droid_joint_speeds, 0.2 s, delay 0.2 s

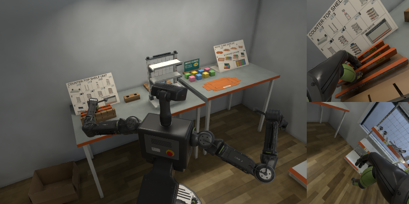R joints 143 113 -97 114 68 -99 21, 288 -580 938, 7 -5 -100, 86 -50 8, 42, tips 15 18 124, 24 75 125, 6 75 125, -10 40 66, -21 39 59. L joints 130 108 -119 79 60 -53 24, 342 762 798, 13 13 -98, -69 -70 -18, 6, tips 15 -35 124, 24 -55 125, 6 -56 125, -10 -40 61, -21 -40 55. Torso joints 240. Base. Camera -837 -321 1798, 77 35 -53, 37 -93 -7

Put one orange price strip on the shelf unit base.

[0.00, 0.00, 0.00, 0.00, 0.00, 0.00, 0.00, 0.56, 0.000, 0.000, 0.000, 0.000, 0.000, 0.000, 0.000, 0.000, 0.000, 0.000, 0.000, 0.000, 0.000, 0.000, 0.000, 0.22, 0.00, 0.16, 0.21, -0.14, -0.43, 0.03, 1.00, 0.000, 0.000, 0.000, 0.000, 0.000, 0.000, 0.000, 0.000, 0.000, 0.000, 0.000, 0.000, 0.000, 0.000, 0.000, -0.002, 0.000, 0.000, 0.00]
